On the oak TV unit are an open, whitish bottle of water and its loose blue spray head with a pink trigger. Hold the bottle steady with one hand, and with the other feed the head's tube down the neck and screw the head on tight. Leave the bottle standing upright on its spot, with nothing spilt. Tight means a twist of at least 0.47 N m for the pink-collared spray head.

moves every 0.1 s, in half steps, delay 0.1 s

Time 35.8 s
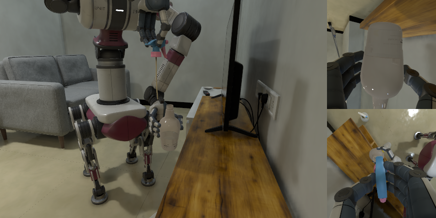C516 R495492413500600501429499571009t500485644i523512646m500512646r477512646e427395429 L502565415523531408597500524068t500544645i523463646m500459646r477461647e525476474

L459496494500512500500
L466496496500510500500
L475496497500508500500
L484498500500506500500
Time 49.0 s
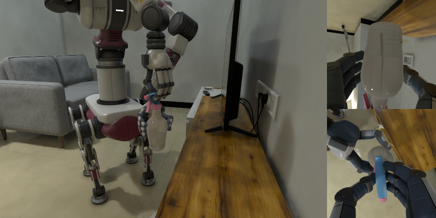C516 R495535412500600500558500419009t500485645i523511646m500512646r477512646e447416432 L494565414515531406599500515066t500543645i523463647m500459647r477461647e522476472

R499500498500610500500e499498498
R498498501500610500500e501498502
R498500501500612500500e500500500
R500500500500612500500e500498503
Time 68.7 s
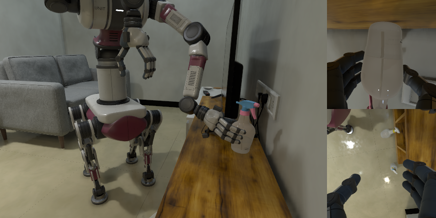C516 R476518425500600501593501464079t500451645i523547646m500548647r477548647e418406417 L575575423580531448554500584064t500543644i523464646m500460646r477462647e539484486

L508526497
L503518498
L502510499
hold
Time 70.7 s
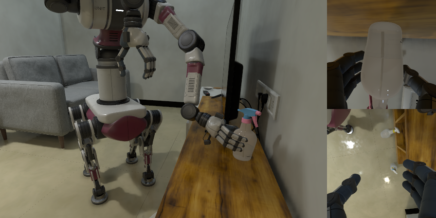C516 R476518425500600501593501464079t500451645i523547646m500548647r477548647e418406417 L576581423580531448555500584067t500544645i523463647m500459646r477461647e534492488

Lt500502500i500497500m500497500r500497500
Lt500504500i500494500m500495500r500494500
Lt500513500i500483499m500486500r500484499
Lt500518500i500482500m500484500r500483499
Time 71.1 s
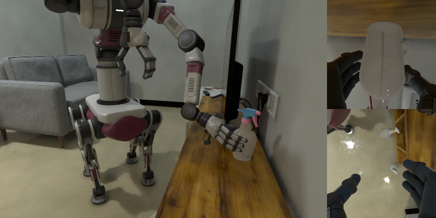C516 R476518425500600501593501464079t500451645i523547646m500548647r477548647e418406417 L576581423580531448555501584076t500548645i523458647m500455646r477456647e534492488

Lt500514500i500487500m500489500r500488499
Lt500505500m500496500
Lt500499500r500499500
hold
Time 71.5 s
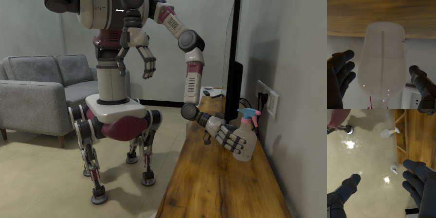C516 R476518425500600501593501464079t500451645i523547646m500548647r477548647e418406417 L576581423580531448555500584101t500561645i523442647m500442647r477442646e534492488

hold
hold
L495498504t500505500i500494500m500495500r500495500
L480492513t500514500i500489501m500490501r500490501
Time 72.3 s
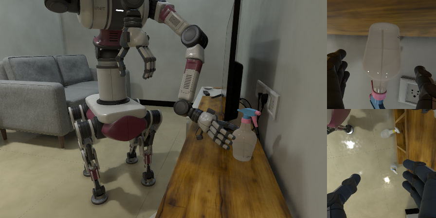C516 R476518425500600501593501464079t500451645i523547646m500548647r477548647e418406417 L565576430579532448555501584126t500574645i523427646m500427646r477428647e538485486

L443460535r500498499
L454462529e515474496
L462464523
L472472520
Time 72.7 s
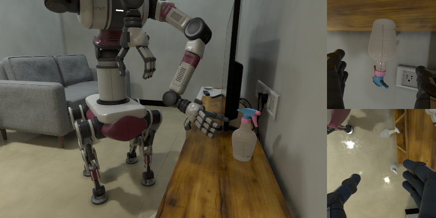C516 R476518425500600501593501464079t500451645i523547646m500548647r477548647e418406417 L555568437579532448555500584126t500575645i523426647m500426647r477427646e541479485

L479478512
L489490506
hold
hold
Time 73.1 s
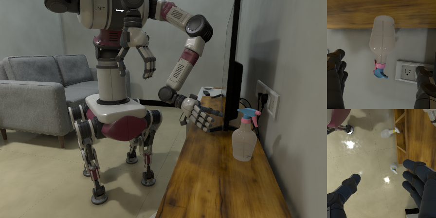C516 R476518425500600501593501464079t500451645i523547646m500548647r477548647e418406417 L552566438579531448555500584126t500576645i523426647m500426647r477426646e541477484

hold
hold
hold
hold
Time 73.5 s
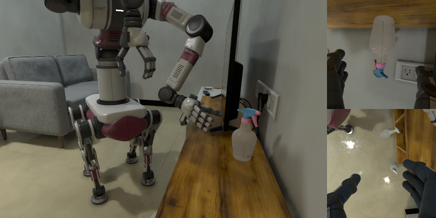C516 R476518425500600501593501464079t500451645i523547646m500548647r477548647e418406417 L552566438580531448555500584126t500576645i523426647m500426647r477426646e541478484

hold
hold
hold
hold
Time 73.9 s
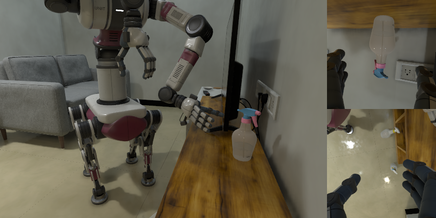C516 R476518425500600501593501464079t500451645i523547646m500548647r477548647e418406417 L552566438580531448555500584126t500576645i523426647m500426647r477426646e541478484

done
